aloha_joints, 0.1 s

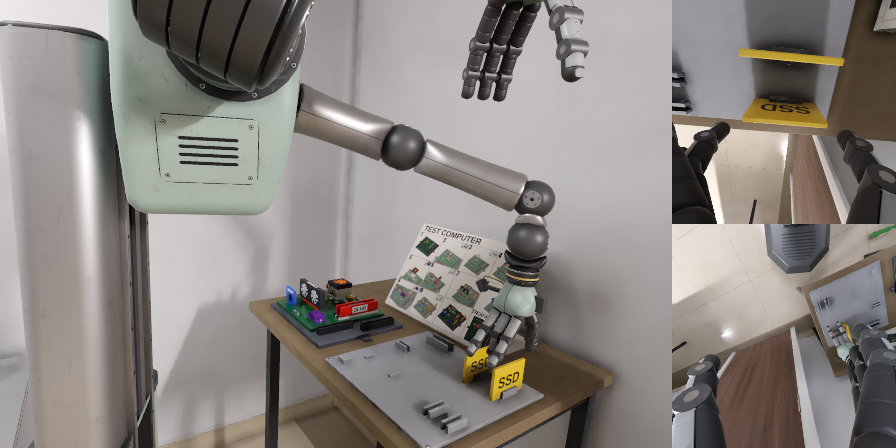R joints 157 32 -115 120 -75 54 83, 385 -144 574, 0 0 -100, 0 100 0, 126, tips 0 -75 145, 23 74 147, 0 74 147, -23 74 147. L joints 75 11 -98 53 -72 -4 -27, 617 107 99, -1 0 -100, 94 35 -1, 108, tips 0 64 145, 23 -102 129, 0 -62 147, -23 -98 133. Torso joints 905. Base. Camera 91 -561 482, 21 96 -18, 98 -20 5
[1.315, 0.195, -1.719, 0.919, -1.263, -0.076, -0.480, 0.86, 0.000, 0.064, 0.145, 0.023, -0.102, 0.129, 0.000, -0.062, 0.147, -0.023, -0.098, 0.133, 2.737, 0.554, -2.010, 2.093, -1.302, 0.946, 1.446, 1.00, 0.000, -0.075, 0.145, 0.023, 0.074, 0.147, 0.000, 0.074, 0.147, -0.023, 0.074, 0.147, 0.905, 0.000, 0.000, 0.000]

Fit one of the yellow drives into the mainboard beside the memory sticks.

[1.315, 0.196, -1.720, 0.926, -1.264, -0.083, -0.474, 0.87, 0.000, 0.064, 0.145, 0.023, -0.102, 0.130, 0.000, -0.063, 0.147, -0.023, -0.102, 0.130, 2.736, 0.553, -2.011, 2.092, -1.302, 0.946, 1.446, 1.00, 0.000, -0.075, 0.145, 0.023, 0.074, 0.147, 0.000, 0.074, 0.147, -0.023, 0.074, 0.147, 0.905, 0.000, 0.000, 0.000]
